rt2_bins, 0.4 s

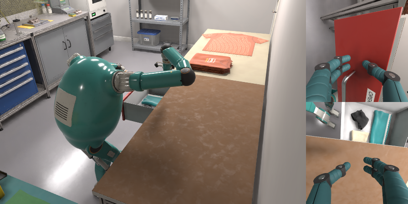R 421 -247 975, 16 7 -98, 87 46 17, 30, tips 0 -24 146, 12 23 147, -12 23 147. L 584 188 730, 25 -79 -57, 18 -54 82, 27, tips 0 21 144, 12 -23 147, -12 -23 147. Base. Camera -749 -1156 1738, 63 57 -53, 65 -76 -3

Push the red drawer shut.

0 128 128 128 128 128 128 194 128 128 128 128 128 128 128 128 128 148 62 128 128 128 128 186 128 130 129 128 128 128 128 128 128 128 128 128
